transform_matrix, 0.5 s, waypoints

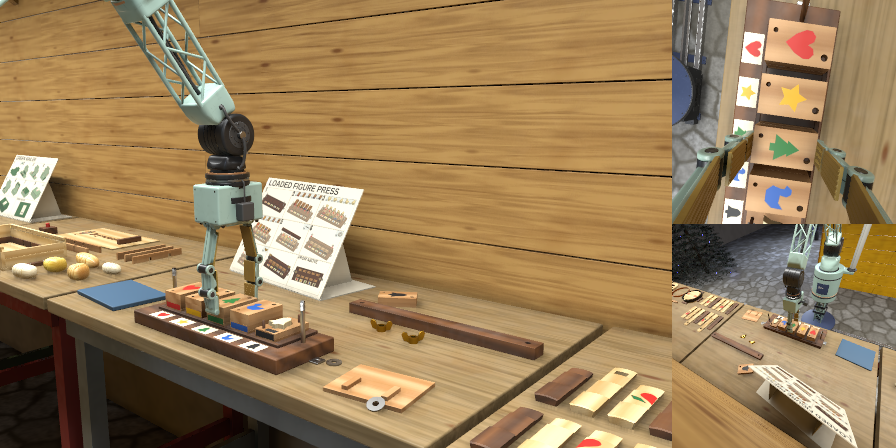R 824 -10 920, 0 0 -100, 100 2 0, 91. Base. Camera -4 -1063 1306, 73 66 -17, 67 -74 -1
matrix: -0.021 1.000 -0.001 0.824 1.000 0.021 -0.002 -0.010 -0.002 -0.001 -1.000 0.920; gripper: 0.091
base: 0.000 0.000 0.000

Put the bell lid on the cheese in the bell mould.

matrix: -0.021 1.000 -0.001 0.824 1.000 0.021 -0.002 -0.010 -0.002 -0.001 -1.000 0.921; gripper: 0.106
